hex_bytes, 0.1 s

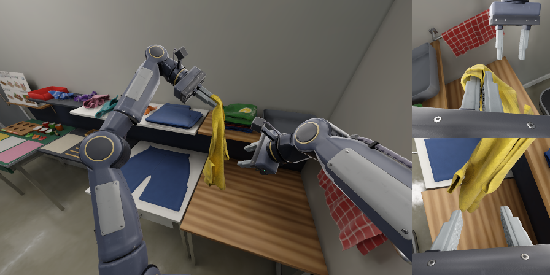R 125 325 350, -39 71 58, 46 -40 79, 49. L 25 188 457, 81 49 -33, -55 41 -73, 3. Base. Head 17 36. Camera 1624, 0 58 81, 100 0 0

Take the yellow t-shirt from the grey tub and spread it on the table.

7DA7ED84F8048838FC8ED800800800800800800F5D800800800800800
